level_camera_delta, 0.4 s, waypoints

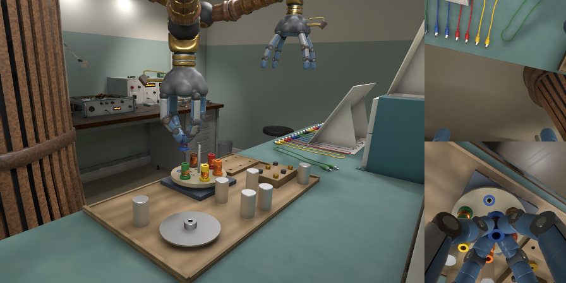R -72 187 740, 0 100 0, 81 0 59, 12, tips 0 -15 179, 17 0 178, 1 17 179, -15 1 179. L 302 -8 1148, 0 100 0, 31 0 -95, 195, tips 0 110 179, 110 0 179, 0 -110 179, -110 0 179. Camera 330, 1 26 96, 100 -3 0

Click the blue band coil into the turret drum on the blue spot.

R491530490499500501488t500512494i486501493m499482490r516499491 L501500500
